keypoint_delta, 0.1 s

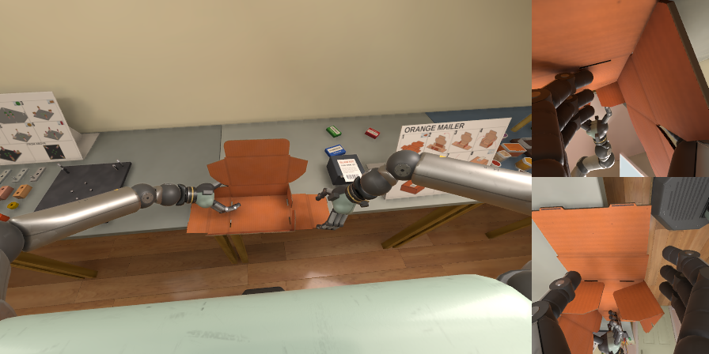R 205 647 309, -41 91 5, 5 8 -100, 91, tips 0 -56 145, 23 54 147, 0 54 147, -23 54 146. L -127 665 385, 85 47 25, -9 -33 94, 60, tips 0 39 145, 23 -38 146, 0 -38 147, -23 -38 147. Base. Head -5 54. Camera 712, 0 81 58, 100 0 0

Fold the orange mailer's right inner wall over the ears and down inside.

R518510491488493505489496496t500500500i500500500m500500500r500498500 L501515494497502498497501507t500498500i500478501m500501500r500501500 B500500500
